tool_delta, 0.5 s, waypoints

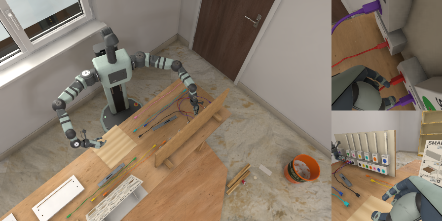R -381 1690 667, 44 62 65, 83 -1 -55, 15, tips 13 20 104, 13 59 105, 5 37 62, -8 34 55. L 338 1806 958, -3 67 -74, -44 -67 -59, 5, tips 8 -33 103, 13 -65 105, 6 -37 54, -8 -35 48. Base. Camera 1892, 4 88 48, 100 -5 0

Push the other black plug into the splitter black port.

R498499499500500500501t500500500i500500500m500499500r500500500 L403587513484486554511t504513502i500502500m500500508r500501506 B500500500
